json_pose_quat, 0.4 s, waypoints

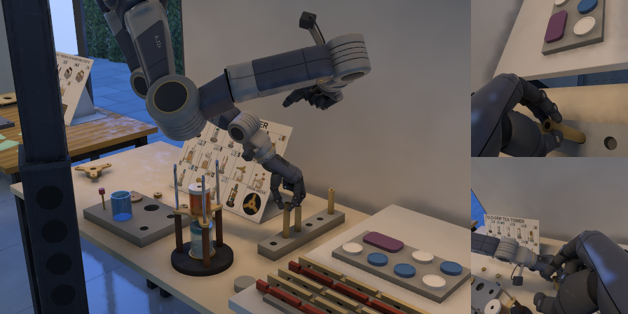R 384 -323 471, -44 63 -64, 82 57 0, 13, tips 15 27 124, 16 67 125, 6 43 74, -10 40 66, -21 39 59. L 468 -113 126, 0 0 -100, -86 51 0, 9, tips 16 -34 124, 24 -56 125, 6 -60 125, -10 -41 58, -21 -40 53. Base. Camera -110 -1365 772, 31 89 -35, 94 -34 -2
{"right": {"position": [0.384, -0.323, 0.471], "rotation": [0.375, -0.420, -0.803, -0.196], "gripper": 0.013, "thumb": [0.015, 0.027, 0.124], "index": [0.016, 0.067, 0.125], "middle": [0.006, 0.043, 0.074], "ring": [-0.010, 0.040, 0.066], "little": [-0.021, 0.039, 0.059]}, "left": {"position": [0.468, -0.113, 0.126], "rotation": [0.001, -0.493, 0.870, -0.001], "gripper": 0.009, "thumb": [0.016, -0.034, 0.124], "index": [0.024, -0.056, 0.125], "middle": [0.006, -0.060, 0.125], "ring": [-0.010, -0.041, 0.058], "little": [-0.021, -0.040, 0.053]}, "base": [0.000, 0.000, 0.000]}

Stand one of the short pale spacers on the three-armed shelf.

{"right": {"rotation": [0.374, -0.420, -0.803, -0.196], "index": [0.015, 0.066, 0.125]}, "left": {"position": [0.468, -0.112, 0.224], "rotation": [0.001, -0.492, 0.870, 0.000], "gripper": 0.000, "thumb": [0.017, -0.047, 0.120], "index": [0.022, -0.050, 0.123], "middle": [0.006, -0.052, 0.122], "ring": [-0.010, -0.041, 0.057], "little": [-0.021, -0.042, 0.051]}}
